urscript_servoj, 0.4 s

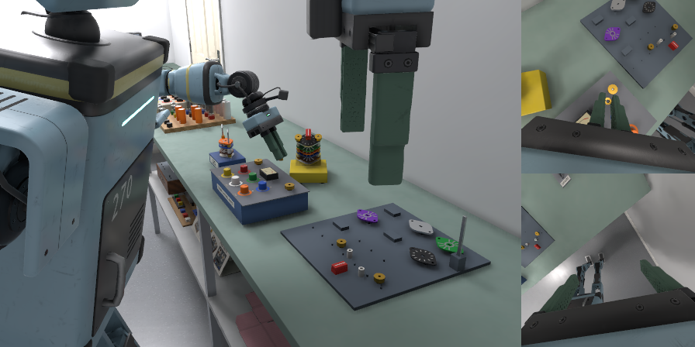R joints -2 139 35 99 137 -90 32, 397 -312 442, 0 0 -100, 0 -100 0, 110. L joints 125 110 -114 125 -90 61 -17, 342 463 155, 43 -26 -86, -51 -86 0, 11. Torso joints 489. Base. Camera 325 -639 547, -3 93 -37, 100 2 -4
servoj([-0.0391, 2.4235, 0.6085, 1.7316, 2.3935, -1.5794, 0.5586]) # right
rq_move(0) # right
servoj([2.1740, 1.9220, -1.9881, 2.1778, -1.5680, 1.0584, -0.2889]) # left
rq_move(229) # left
set_torso([0.489])
set_base([0.000, 0.000, 0.0000])

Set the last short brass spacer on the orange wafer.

servoj([-0.0459, 2.4250, 0.6073, 1.7314, 2.3924, -1.5761, 0.5580]) # right
servoj([2.1675, 2.1411, -1.8759, 2.1173, -1.5866, 1.1541, -0.2804]) # left
rq_move(236) # left
set_torso([0.490])
set_base([0.000, 0.000, -0.0003])
